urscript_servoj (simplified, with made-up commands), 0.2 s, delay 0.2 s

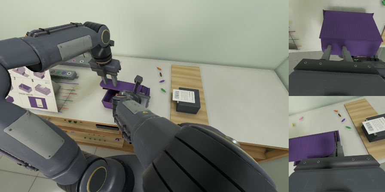R joints -90 48 -39 108 -48 36 104, 414 93 905, 75 -11 -66, -16 -99 -2, 2. L joints -9 11 -2 97 -20 75 6, 420 238 962, 0 0 -100, -12 -99 0, 36. Torso joints 398. Base. Camera 44 14 1403, 59 10 -80, 17 -98 0
right: servoj([-1.5710, 0.8459, -0.6836, 1.8850, -0.8341, 0.6362, 1.8137])
right: rq_move(250)
left: servoj([-0.1580, 0.1998, -0.0323, 1.6880, -0.3502, 1.3177, 0.1045])
left: rq_move(170)
set_torso([0.398])
set_base([0.000, 0.000, 0.0000])

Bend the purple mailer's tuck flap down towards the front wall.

right: servoj([-1.5609, 0.8329, -0.6725, 1.8788, -0.8209, 0.6482, 1.7987])
right: rq_move(254)
left: servoj([-0.1694, 0.1933, -0.0263, 1.6417, -0.3511, 1.3700, 0.1023])
set_base([0.000, 0.000, 0.0001])
